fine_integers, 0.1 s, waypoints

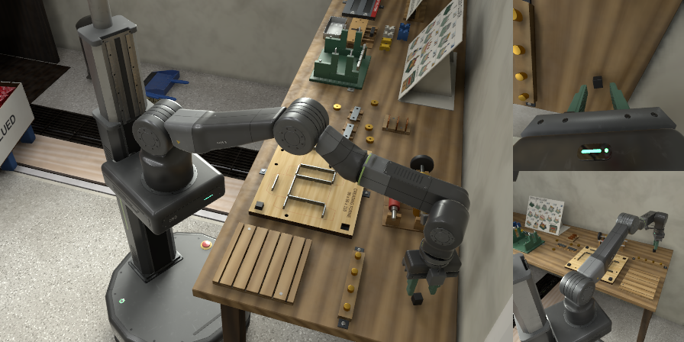R 799 200 40, 0 0 -100, 62 78 0, 42. Base. Camera 1048 -541 1039, -55 49 -68, 67 74 0
79860,19988,4001,-10345,-29632,-19,4169,0,0,0

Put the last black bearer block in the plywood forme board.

79860,19988,3801,-10214,-29673,-9,4169,45,41,0
